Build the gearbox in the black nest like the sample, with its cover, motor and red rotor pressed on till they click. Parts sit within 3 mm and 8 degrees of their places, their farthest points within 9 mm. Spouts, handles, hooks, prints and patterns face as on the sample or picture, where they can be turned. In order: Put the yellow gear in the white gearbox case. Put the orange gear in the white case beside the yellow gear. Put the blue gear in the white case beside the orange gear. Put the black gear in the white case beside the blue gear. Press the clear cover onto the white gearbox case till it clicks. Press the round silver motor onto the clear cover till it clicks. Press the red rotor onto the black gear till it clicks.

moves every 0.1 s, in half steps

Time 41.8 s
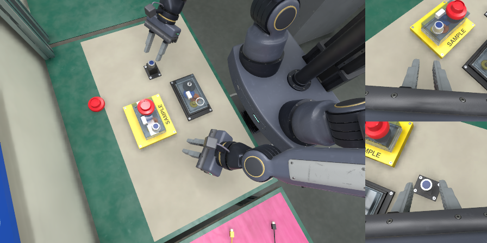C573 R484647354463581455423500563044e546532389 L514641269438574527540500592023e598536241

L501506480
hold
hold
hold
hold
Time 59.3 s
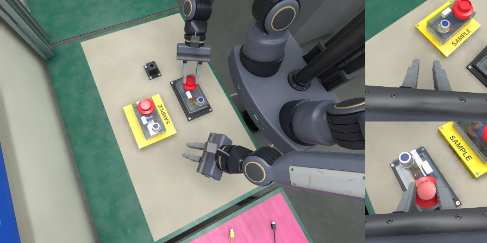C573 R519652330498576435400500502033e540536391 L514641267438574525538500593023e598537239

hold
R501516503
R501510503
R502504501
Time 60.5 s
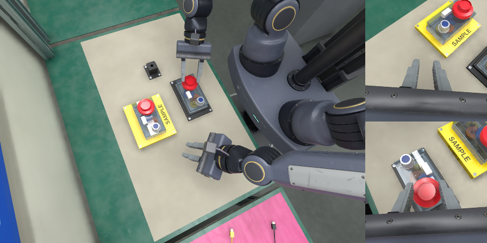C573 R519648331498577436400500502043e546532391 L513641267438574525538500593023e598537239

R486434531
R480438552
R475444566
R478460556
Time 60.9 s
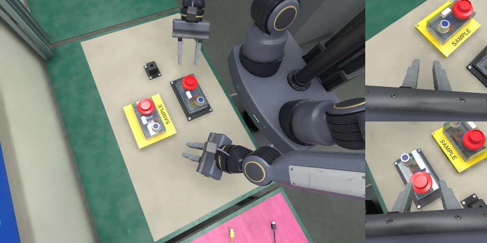C573 R515635341498577436400500502043e562528396 L514641267438574525538500593023e598537239

R483474541
R492486520
R498494508
hold
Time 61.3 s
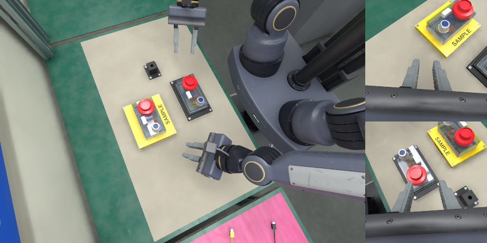C573 R512631347499577436400500502043e565528397 L513641267438574525538500593023e598537239

hold
hold
hold
hold
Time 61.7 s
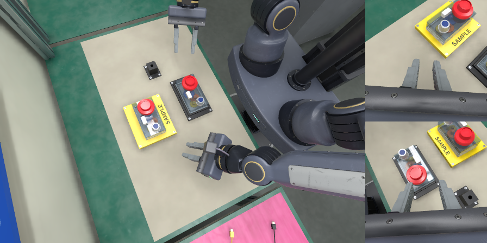C573 R512631347499577436400500502043e565528397 L513641267438574525538500593023e598537239

hold
hold
hold
hold
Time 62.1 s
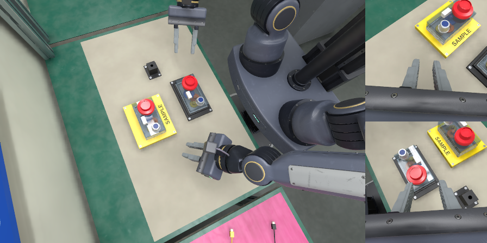C573 R512631347499577436400500502043e564528397 L514641267438574525538500593023e598537239

done
